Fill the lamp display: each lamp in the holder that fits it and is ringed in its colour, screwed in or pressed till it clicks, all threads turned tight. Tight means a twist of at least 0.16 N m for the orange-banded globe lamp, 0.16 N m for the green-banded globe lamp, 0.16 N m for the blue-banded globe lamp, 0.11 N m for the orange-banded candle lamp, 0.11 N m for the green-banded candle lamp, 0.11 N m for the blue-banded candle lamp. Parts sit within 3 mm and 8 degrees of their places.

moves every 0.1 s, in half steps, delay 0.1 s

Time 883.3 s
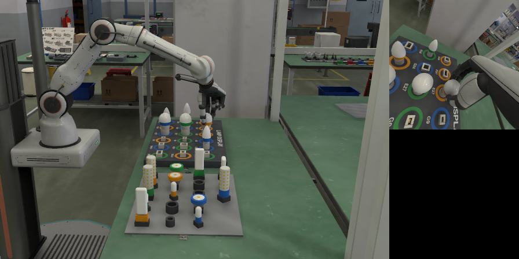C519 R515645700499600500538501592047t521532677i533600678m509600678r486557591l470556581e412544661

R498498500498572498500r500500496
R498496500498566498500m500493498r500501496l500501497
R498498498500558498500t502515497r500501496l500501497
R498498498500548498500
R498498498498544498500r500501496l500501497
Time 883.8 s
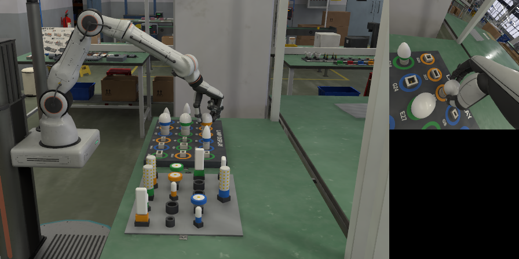C519 R515645700499600500586501551047t521531677i534600678m509599678r486557584l470558575e397535664

R498498500498538498500
R498498500498534498500
R498498500498534500500r499502498l500501499
R498498500498532500500
R498498500498532500500
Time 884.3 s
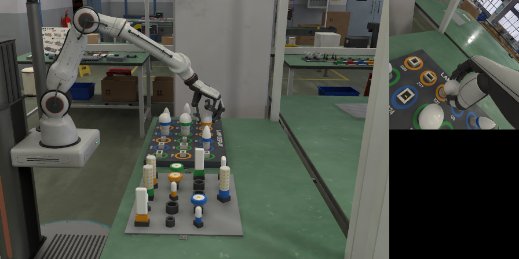C519 R515645700499600500597501522047t521531677i533600678m509599677r486559580l469559573e394534666

R498498500498536498500r500502499
R498498498498540498500
R498498498498544500500
R498498498498552500500
R498496500498558500500
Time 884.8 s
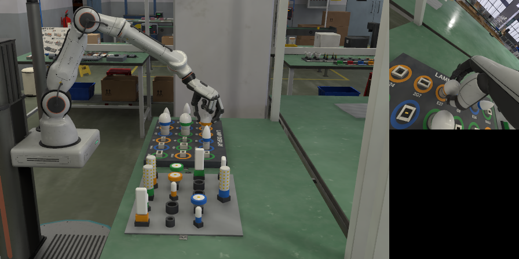C519 R515645700499600500598501480047t521531676i534600678m509599678r486561579l469559572e393534670

R498498500498572500500
R500498498496586501500
R500496498496594501500
R500496500498592502500
R500498498498590502500
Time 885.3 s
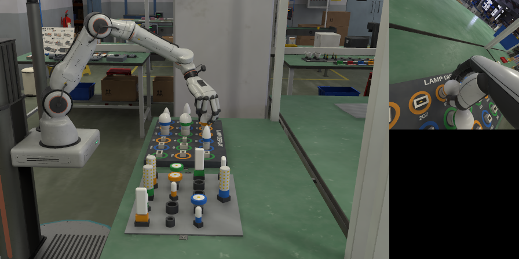C519 R515645700500600501555500417047t520531676i533600678m509599677r486561579l469559572e405543681

R498498498498588502500
R498496500498582502500t504516498
R500496498498578502500
R500498498500568502500
R500498498500560502500
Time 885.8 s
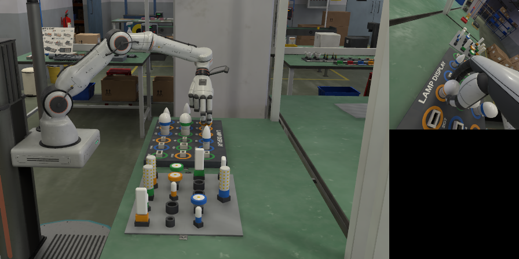C519 R515645700501600499483500401047t521531677i533600678m509599678r486561579l469559572e423562689

R500498498500540502500
hold
R498498498500504502500
hold
hold
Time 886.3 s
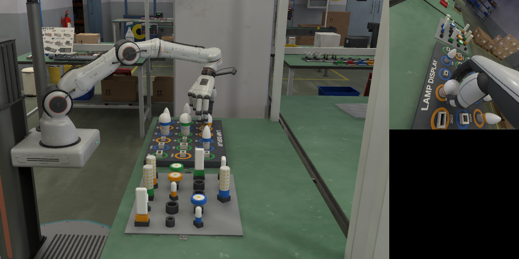C519 R515645700500600499466499406047t521532677i534600678m509600678r486561579l469559572e427569690

Rt503514497
R499498496500498500500t501507499i500496499m500497499
R499498496500494500500t500499500i500501500m500501500
R499496496500492500500
R498498498500492500500t500499500i500502500m500502500
R498498498500488500500t500499500i500502500m500502500
